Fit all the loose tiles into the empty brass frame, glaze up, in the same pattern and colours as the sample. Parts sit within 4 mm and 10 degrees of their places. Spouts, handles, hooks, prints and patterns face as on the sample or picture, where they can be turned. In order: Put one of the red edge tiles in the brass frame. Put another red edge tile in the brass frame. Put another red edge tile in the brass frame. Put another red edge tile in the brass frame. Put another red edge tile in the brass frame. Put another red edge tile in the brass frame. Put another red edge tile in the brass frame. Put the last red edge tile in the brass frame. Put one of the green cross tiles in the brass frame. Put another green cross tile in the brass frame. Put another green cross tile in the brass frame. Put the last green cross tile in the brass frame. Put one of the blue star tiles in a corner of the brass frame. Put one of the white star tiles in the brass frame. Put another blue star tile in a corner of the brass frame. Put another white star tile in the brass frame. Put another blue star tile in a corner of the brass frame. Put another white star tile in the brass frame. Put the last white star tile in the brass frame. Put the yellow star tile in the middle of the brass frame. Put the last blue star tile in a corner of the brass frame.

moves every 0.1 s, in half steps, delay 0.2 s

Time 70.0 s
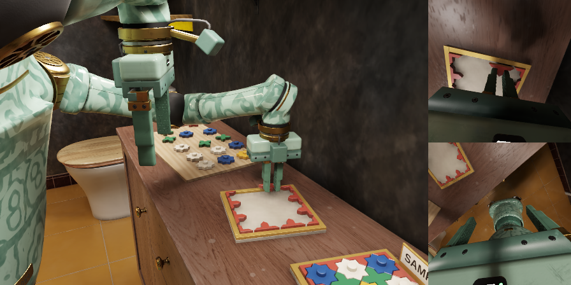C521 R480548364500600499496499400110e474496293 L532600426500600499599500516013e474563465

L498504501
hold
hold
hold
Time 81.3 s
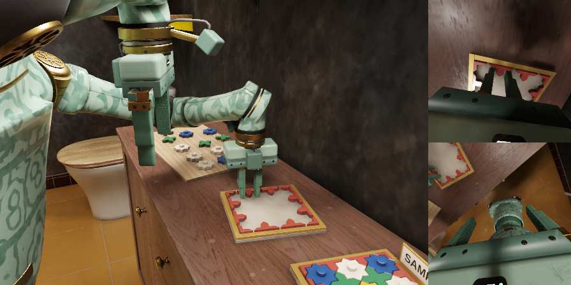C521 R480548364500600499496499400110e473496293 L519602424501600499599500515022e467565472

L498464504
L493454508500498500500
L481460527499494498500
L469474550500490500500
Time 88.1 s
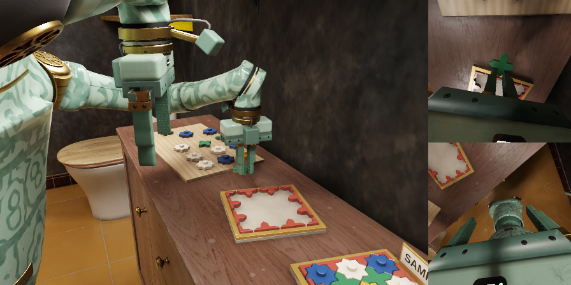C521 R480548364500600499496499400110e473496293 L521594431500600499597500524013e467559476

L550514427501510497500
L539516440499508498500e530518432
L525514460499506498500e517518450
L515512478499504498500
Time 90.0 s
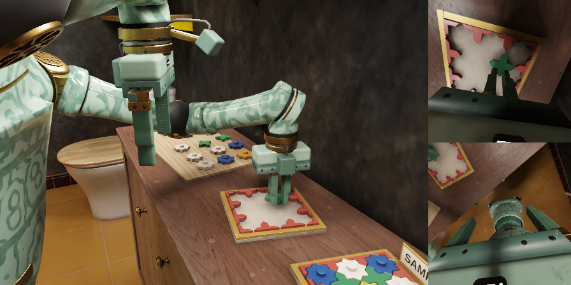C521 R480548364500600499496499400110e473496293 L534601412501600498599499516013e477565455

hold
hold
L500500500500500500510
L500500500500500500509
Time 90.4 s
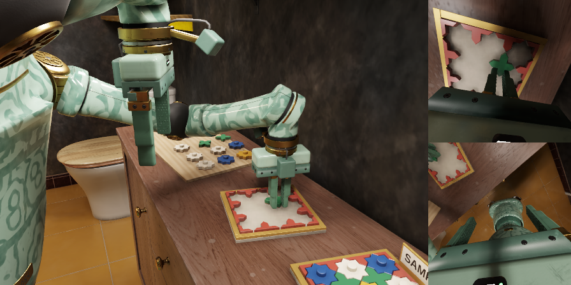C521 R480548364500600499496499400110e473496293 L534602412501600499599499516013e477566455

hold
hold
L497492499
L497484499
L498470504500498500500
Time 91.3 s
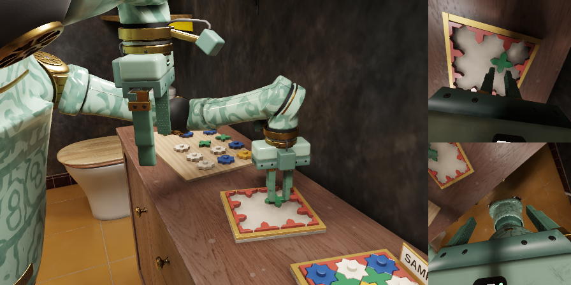C521 R480548364500600499496499400110e473496293 L534597413501600499599499517022e478562456

L460492590500484500500e454496576
L455498601499484503500e444500579
L453500606499482503500e437496578
L455500605501482502500e434492573
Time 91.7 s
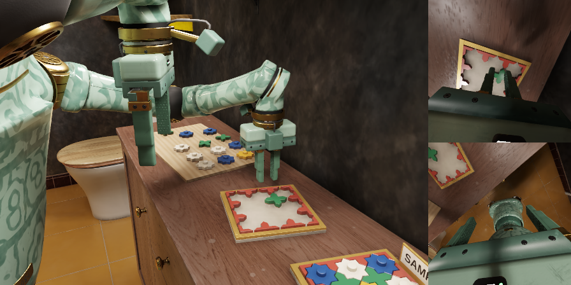C521 R480548364500600499496499400110e473496293 L528592427502600499596499527022e472559470

L453500606501482502500
L452500604501484502500
L452498604500484500500
L454498603500482500500
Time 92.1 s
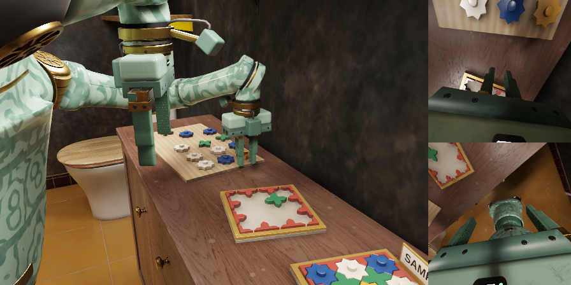C521 R480548364500600499496499400110e473496293 L517592452501600499591499541022e454556489

L454500603501482502500
L454502603501482502500
L454504603500482500500
L454508603500482500500
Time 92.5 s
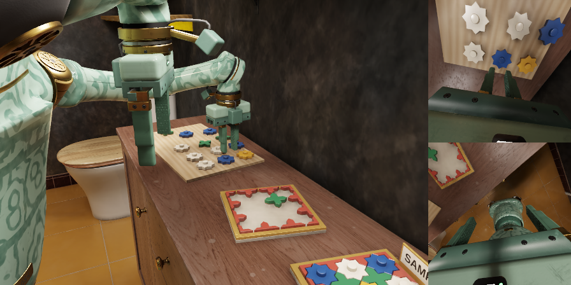C521 R480548364500600499496499400110e473496293 L508592474501600499586500552022e438550499

L458510594501484502500
L465512578501484502500
L473510557500486500500
L483508535500490500500
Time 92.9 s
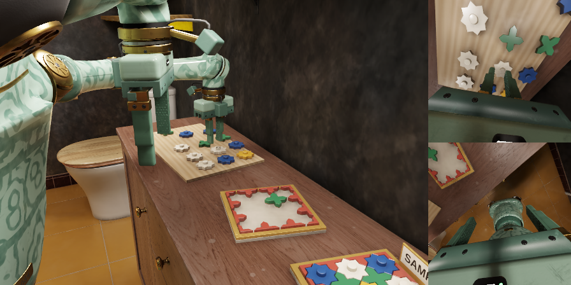C521 R480548364500600499496499400110e473496293 L499594495501600499578500562022e425540504

L491506517
hold
hold
hold
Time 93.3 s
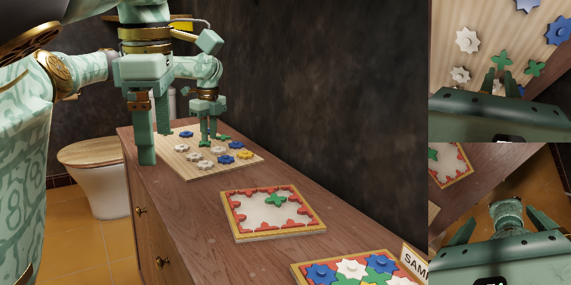C521 R480548364500600499496499400110e473496293 L496596501501600499575500567022e423537505

hold
L500506500
L498514501
L497520499
L498520501
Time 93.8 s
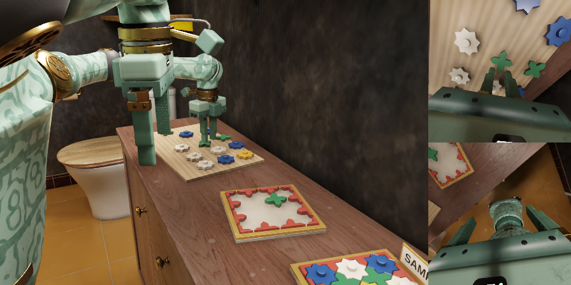C521 R480548364500600499496499400110e473496293 L496598502500600499575500567022e423537505

L500516500
L500510500
L499504498
hold
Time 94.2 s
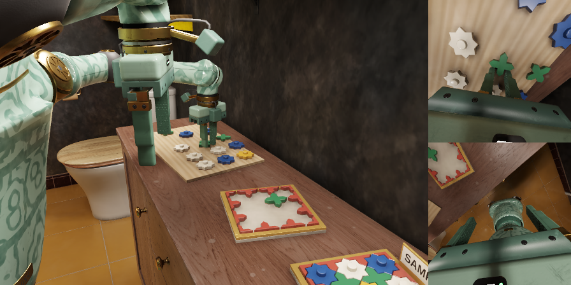C521 R480548364500600499496499400110e473496293 L496602502500600499575500567022e423538504

hold
hold
L498500501500498500478
hold
hold
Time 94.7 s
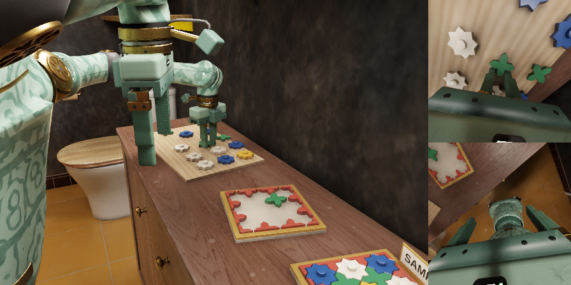C521 R480548364500600499496499400110e473496293 L496602501500600499575500567022e423538504

L500498500
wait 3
L499490498
L499480498
L500466496500502500500
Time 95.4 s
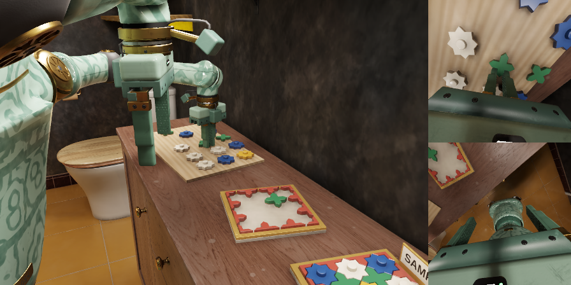C521 R480548364500600499496499400110e473496293 L496601502500600499574500567013e423538504

L504460486500506500500
L510466462500510500500
L517480434500514500500
L525492411500516500500
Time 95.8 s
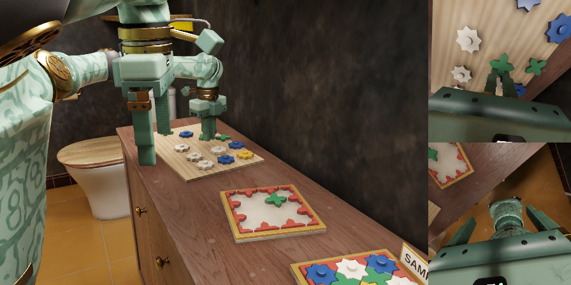C521 R480548364500600499496499400110e473496293 L496595499501600499576500565013e423537504

L528498398500518500500
L531500390500518500500
L532500389500518500500
L532498389500518500500
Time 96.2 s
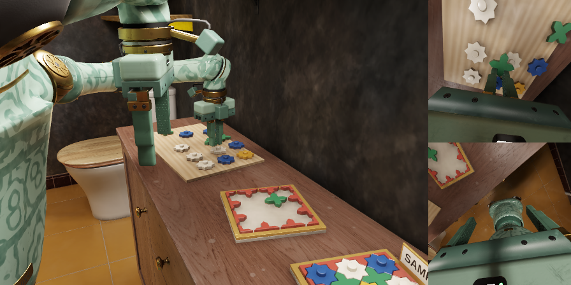C521 R480548364500600499496499400110e473496293 L502593480501600500583500556013e431546502

L531498390500518500500
L529500388497518499500
L529500391497518499500e571528447
L531500390500518500500e573524439
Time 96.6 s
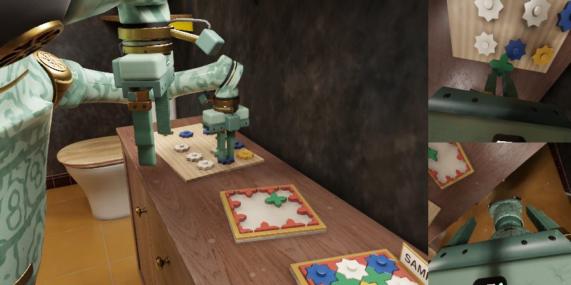C521 R480548364500600499496499400110e473496293 L508593457500600500590500544013e446554494

L531500390500518500500e570518434
L529502391500518500500e565516429
L528508393499518498500
L527514403499518498500
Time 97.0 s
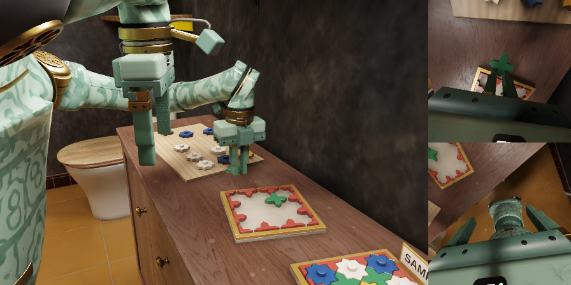C521 R480548364500600499496499400110e473496293 L516594430500600499595501530013e465560478

L522514418499518498500
L515514443499514498500
L509512464499510498500
L504510484
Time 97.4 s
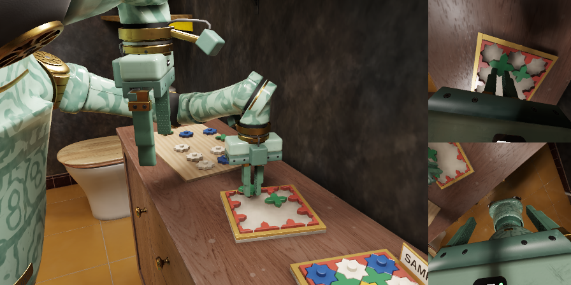C521 R480548364500600499496499400110e473496293 L520596414500600500598500519013e473562466

L499506494
hold
L498500501
hold
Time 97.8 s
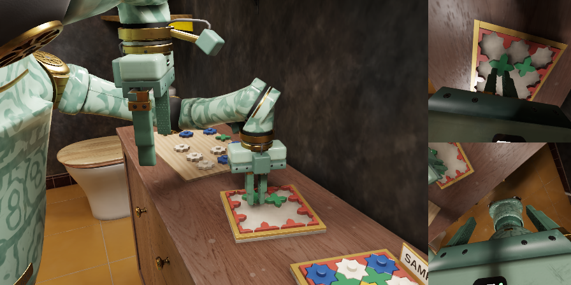C521 R480548364500600499496499400110e473496293 L521599410500600499599500516013e474564462

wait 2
L499500503
L499502503500498500500
L500508500
L500510500
L500512500
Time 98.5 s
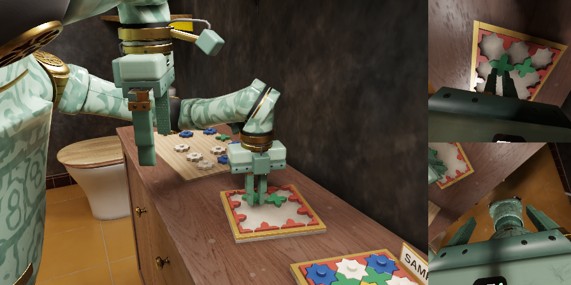C521 R480548364500600499496499400110e473496293 L521599411500600499599500517013e474565462

L498512501
L497510499
hold
L500500500
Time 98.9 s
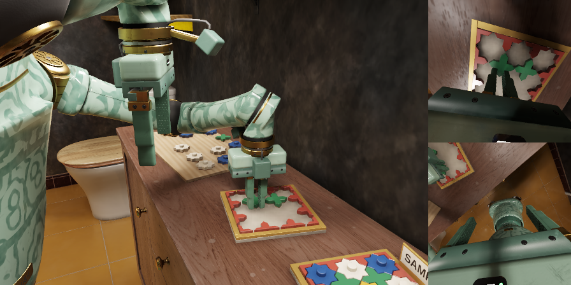C521 R480548364500600499496499400110e473496293 L521602411500600499599500517013e473566462

L500500500
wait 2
L500500500500500500510
L500500500500500500509
hold
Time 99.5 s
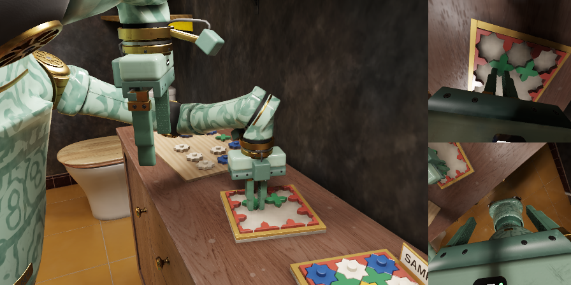C521 R480548364500600499496499400110e473496293 L521602411500600499599500517014e473567462

L497498499
L497492499
L498484501e503496498
L499470503
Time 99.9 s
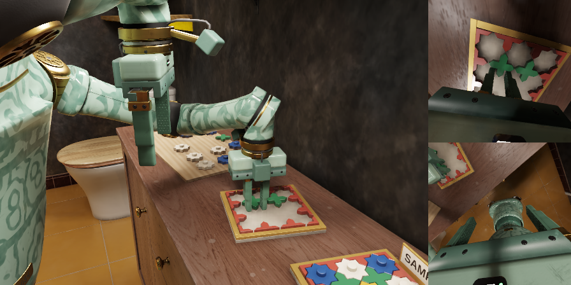C521 R480548364500600499496499400110e473496293 L521602411500600499599500517022e473567462

L496456505
L487454521500502500500
L474468547500504500500
L462484573500506500500
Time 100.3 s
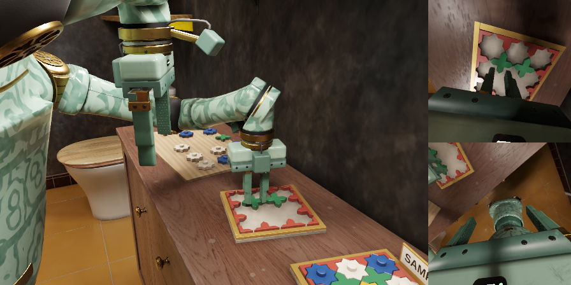C521 R480548364500600499496499400110e473496293 L521597411500600499599500517022e474563463

L450494589499508503500
L445498597499508503500e430498578
L446498601500506500500e421500574
L444500602501506502500e415492573
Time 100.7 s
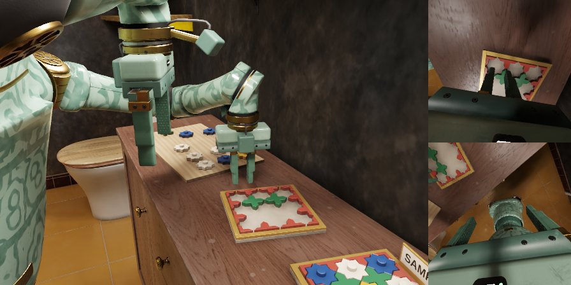C521 R480548364500600499496499400110e473496293 L512592428500600499599500512022e463559480

L444500602501506502500e412484568
L445500604501506502500e406478562
L443500605501506502500
L442500603500506500500
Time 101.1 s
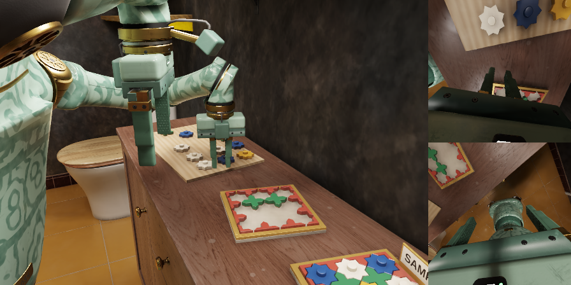C521 R480548364500600499496499400110e473496293 L501592449501600499600500507022e444557495

L442500603500506500500
L445498599501506502500
L449496592501508502500e432318510
L453494590500508500500e441342490
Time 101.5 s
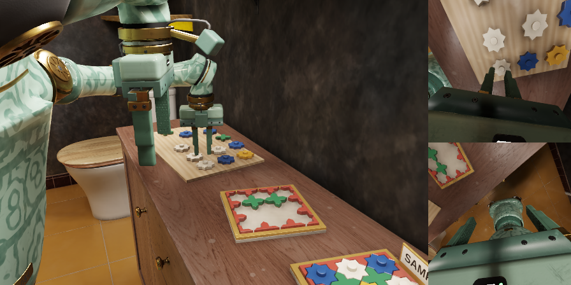C521 R480548364500600499496499400110e473496293 L489593471500600499600500503022e422536505

L449494599501506497500e443392482
L447496603499504498500e444432484
L444498602500506500500e451460487
L443500600500506500500
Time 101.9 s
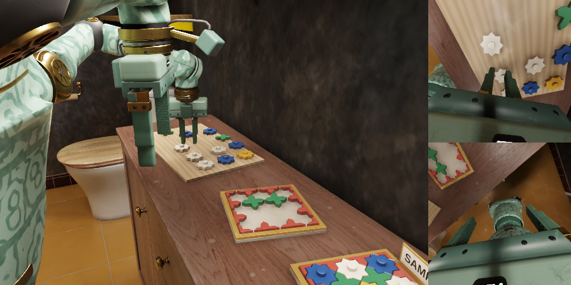C521 R480548364500600499496499400110e473496293 L479593491500600500600500498022e410511502

L443504600500508500500
L445506597500508500500
L449510592501506502500
L455512582503506501500
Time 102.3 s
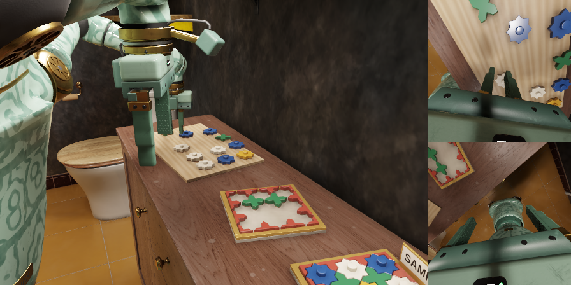C521 R480548364500600499496499400110e473496293 L469593510501600499600499494022e403507500

L465514560503506501500
L477510539502506499500
L489508520
L496504509
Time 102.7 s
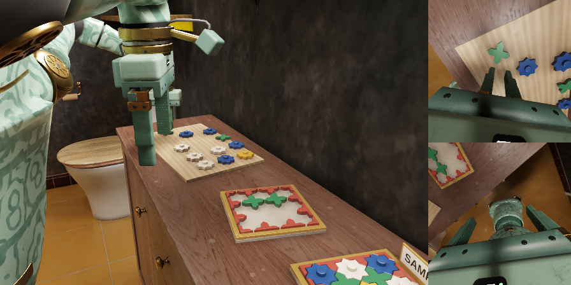C521 R480548364500600499496499400110e473496293 L459596528501600499599499489022e399509501

hold
hold
hold
hold
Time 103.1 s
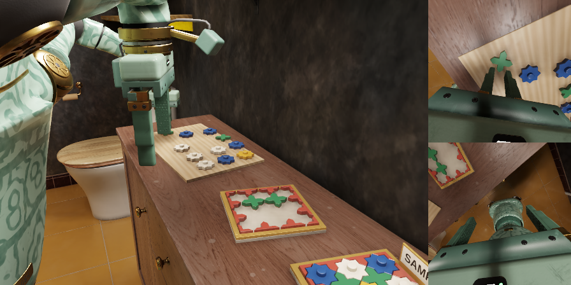C521 R480548364500600499496499400110e473496293 L458597530501600500599499488022e399510501

hold
L497506499
L497514499
L499518498
L500520500
L500516500
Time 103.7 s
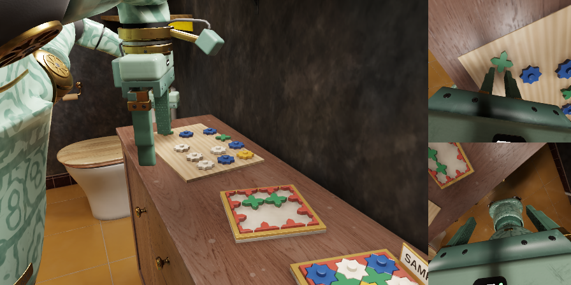C521 R480548364500600499496499400110e473496293 L458598530501600500599499488022e400510501

L500512500
hold
hold
hold
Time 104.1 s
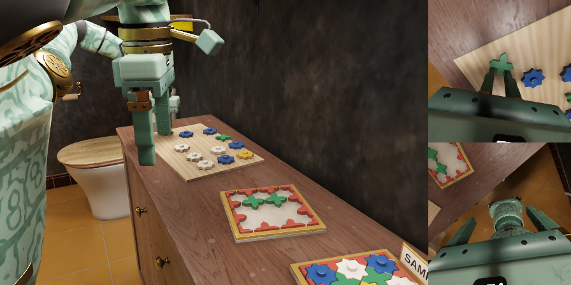C521 R480548364500600499496499400110e473496293 L458602530501600500599499488022e401512502

L499498498500500500478
hold
hold
hold
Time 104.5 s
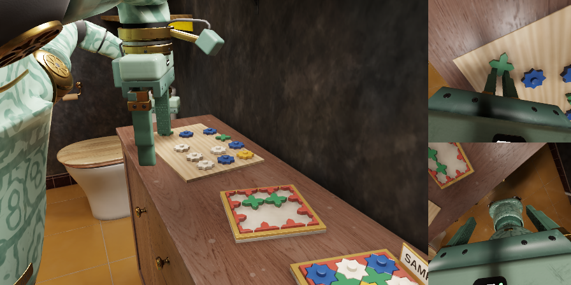C521 R480548364500600499496499400110e473496293 L458602530501600500599499488013e401512502

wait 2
L498492501
L500482500
L501468495
L505460488
L514466469500498500500
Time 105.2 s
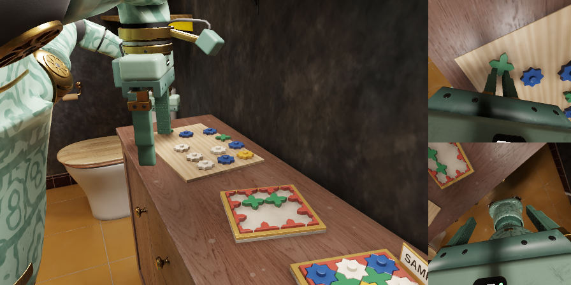C521 R480548364500600499496499400110e473496293 L458600530501600500599499488013e400511501

L525478448498494501500
L537490425498494501500
L544498409500494500500
L547500403500496500500
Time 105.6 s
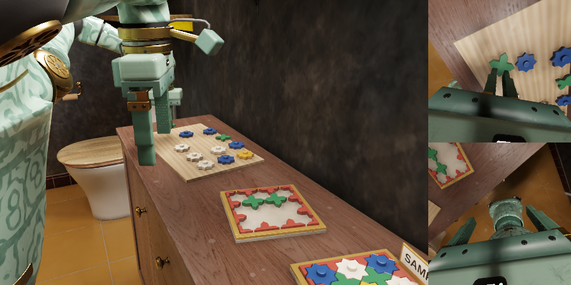C521 R480548364500600499496499400110e473496293 L463594520501600500600499491013e401507500

L548500400500496500500
L549500402500494500500
L549500402497494499500e538534513
L549500402497494499500
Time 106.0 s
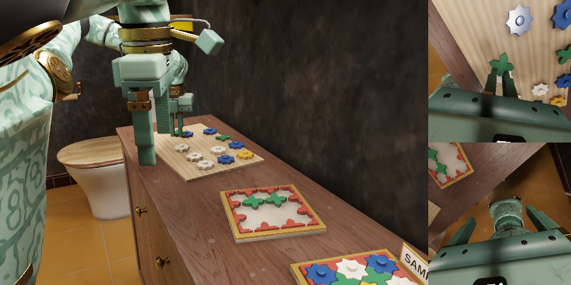C521 R480548364500600499496499400110e473496293 L474594498500600500600500495013e408508501

L549500402
L546500404500496500500
L541500411500494500500
L540500414497492499500e564686490
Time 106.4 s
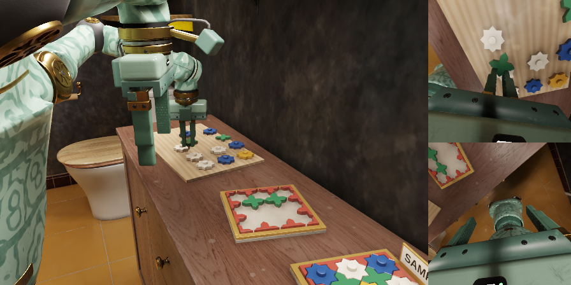C521 R480548364500600499496499400110e473496293 L484594478500600500600500498013e418522504

L547500410499492498500e581660469
L554498399502496499500
L553498397502496499500
L548498400500496500500
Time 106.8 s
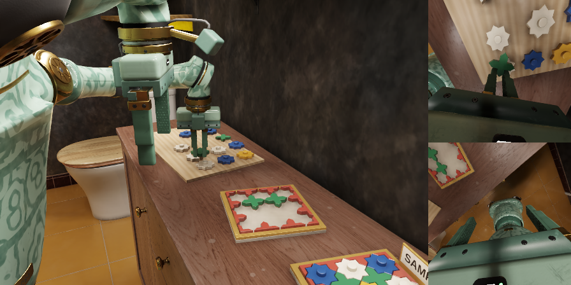C521 R480548365500600499496499400110e474496293 L492594461500600499600500503013e429549502

L546498401499494498500
L548498400499494498500
L547500403499494498500
L546500401499494498500e577512425
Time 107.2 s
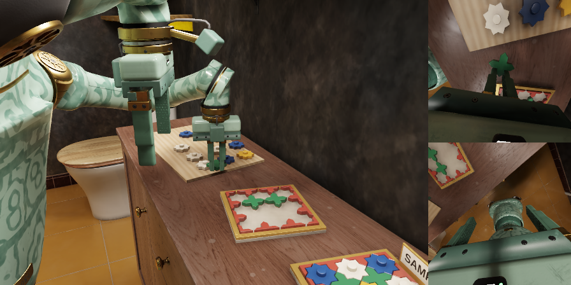C521 R480548364500600499496499400110e473496293 L504594437500600499600500507013e455560487

L548500400499494498500e571512419
L546504401500494500500e564510416
L546508404500494500500e556510414
L542512413499494498500
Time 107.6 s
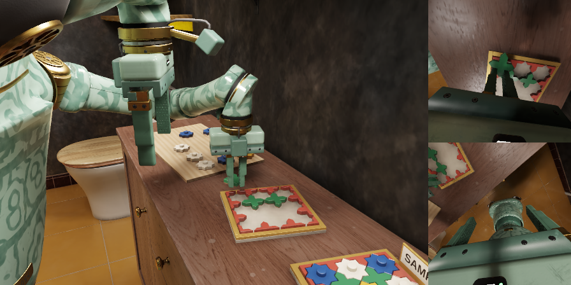C521 R480548364500600499496499400110e473496293 L514594416500600499599500511013e471562470

L537514425499494498500
L526516445497494499500
L515514466497496499500
L507512484
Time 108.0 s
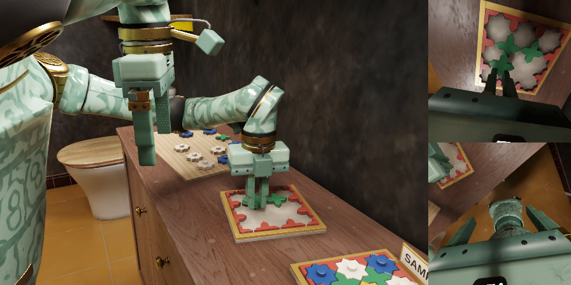C521 R480548364500600499496499400110e473496293 L522597400500600500599500515013e479563454

L503506494
L499504498
hold
hold
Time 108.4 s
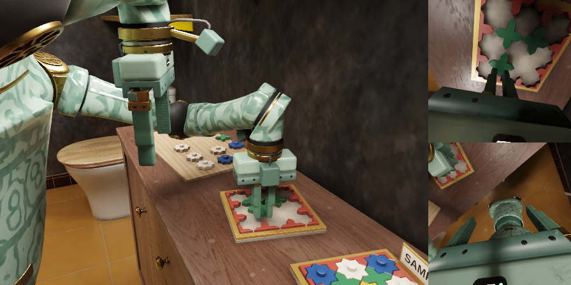C521 R480548364500600499496499400110e473496293 L523598397500600499599500515013e479564452

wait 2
L498500501
L498502501
L500506500
L500510500
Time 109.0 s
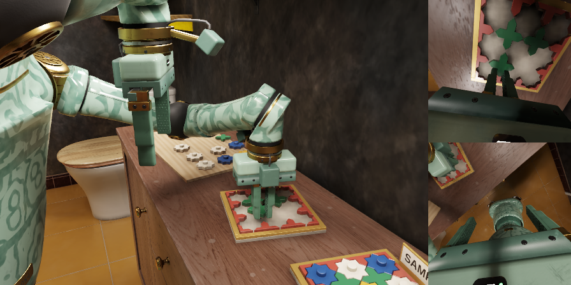C521 R480548364500600499496499400110e473496293 L523599397500600499599500515013e479565452

L498512501
L498512501
L498508501
L499506498
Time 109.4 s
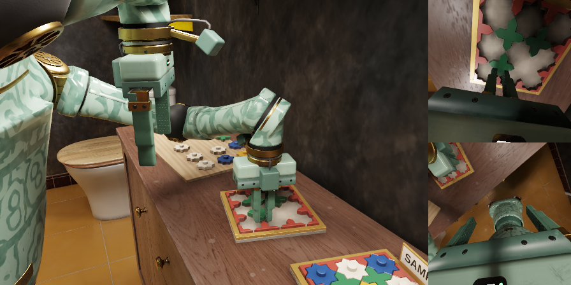C521 R480548364500600499496499400110e473496293 L523601397500600498599500516013e478566451

hold
hold
L498500501
hold
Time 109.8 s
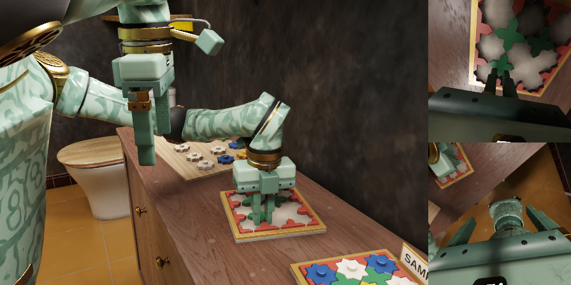C521 R480548364500600499496499400110e473496293 L523602397500600499599500515013e478567451

L498500501500498500510
L500500500500498500509
L500498500
L500488500
L498478501e503490501
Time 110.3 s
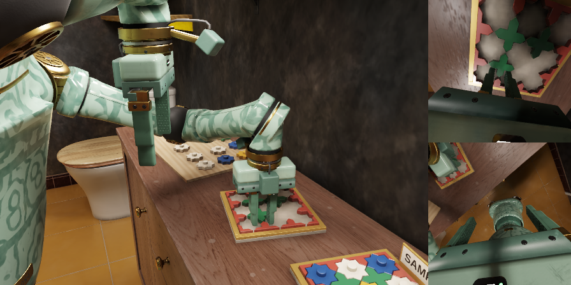C521 R480548364500600499496499400110e473496293 L523603397500600499599500516022e478567451

L498462504
L497452511500502500500
L495460535e502460538
L490474559500504500500e488470558
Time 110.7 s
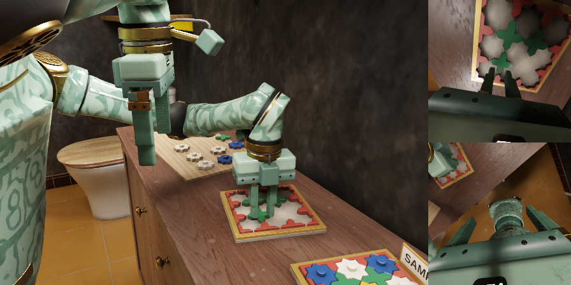C521 R480548364500600499496499400110e473496293 L523595399500600499599500516022e479563453

L487488584500506500500
L484496600
L485500609500504500500
L483498610500506500500e447502568
